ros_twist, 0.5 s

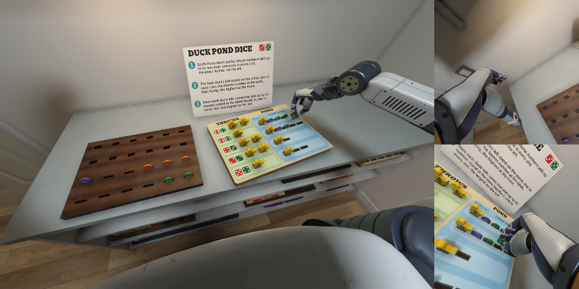R 501 -453 899, 0 0 -100, 99 11 0, 1, tips 14 37 124, 24 51 125, 6 54 125, -10 43 56, -22 42 51. L 607 380 1218, 0 0 -100, -100 0 0, 96, tips 15 12 123, 21 -106 124, 4 -106 125, -13 -107 122, -28 -104 102. Base. Head -15 51. Camera 123 -19 1286, 61 -16 -78, -25 -97 0

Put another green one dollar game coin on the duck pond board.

right_twist: {linear: {x: 0.004, y: -0.023, z: -0.065}, angular: {x: 0.00, y: 0.00, z: 0.00}}
right_gripper: {position: 0.000}
right_thumb: {thumb_x: 0.000, thumb_y: 0.000, thumb_z: 0.000}
right_index: {index_x: 0.000, index_y: 0.000, index_z: 0.000}
right_middle: {middle_x: 0.000, middle_y: 0.000, middle_z: 0.000}
right_ring: {ring_x: 0.000, ring_y: 0.000, ring_z: 0.000}
right_little: {little_x: 0.000, little_y: 0.000, little_z: 0.000}
left_twist: {linear: {x: 0.000, y: 0.000, z: 0.000}, angular: {x: 0.00, y: 0.00, z: 0.00}}
left_gripper: {position: 0.096}
left_thumb: {thumb_x: 0.000, thumb_y: 0.000, thumb_z: 0.000}
left_index: {index_x: 0.000, index_y: 0.000, index_z: 0.000}
left_middle: {middle_x: 0.000, middle_y: 0.000, middle_z: 0.000}
left_ring: {ring_x: 0.000, ring_y: 0.000, ring_z: 0.000}
left_little: {little_x: 0.000, little_y: 0.000, little_z: 0.000}
cmd_vel: {linear: {x: 0.000, y: 0.000}, angular: {z: 0.000}}
head: {pan: 0.00, tilt: 0.00}
